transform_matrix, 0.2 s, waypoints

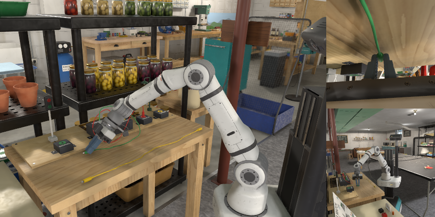R 698 -138 25, 60 35 -72, -52 86 -2, 11. Base. Camera 406 851 592, -1 -94 -35, -100 0 3
matrix: -0.608 -0.516 0.604 0.698 -0.381 0.857 0.348 -0.138 -0.697 -0.018 -0.717 0.025; gripper: 0.011
base: 0.000 0.000 0.000

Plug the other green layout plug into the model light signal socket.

matrix: -0.581 -0.589 0.561 0.700 -0.508 0.802 0.316 -0.138 -0.636 -0.101 -0.765 0.041; gripper: 0.000
